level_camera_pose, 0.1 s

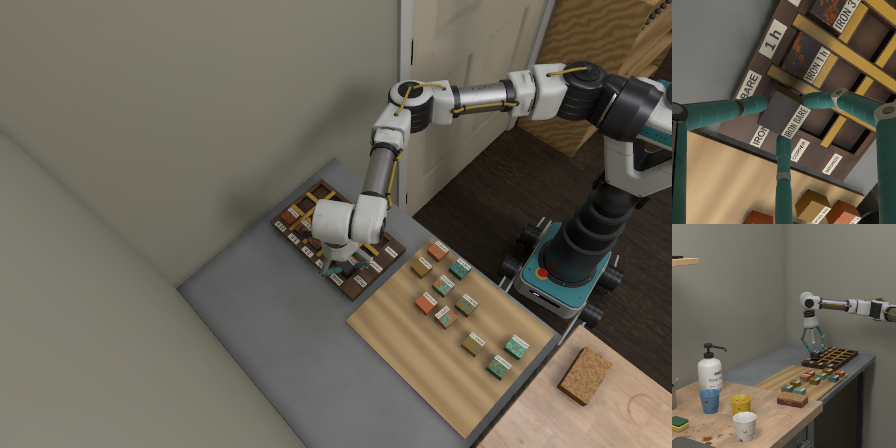R -93 1076 495, 0 99 15, 73 -10 67, 40, tips 0 -24 198, 24 13 199, -24 13 199. Base. Camera 1145, -10 87 49, 99 11 0
R477769374500599515573490567040t500500500i500500500m500500500 B500500500

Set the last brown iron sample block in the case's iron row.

R477772374502599515573489567025t500506499i485496497m515496496
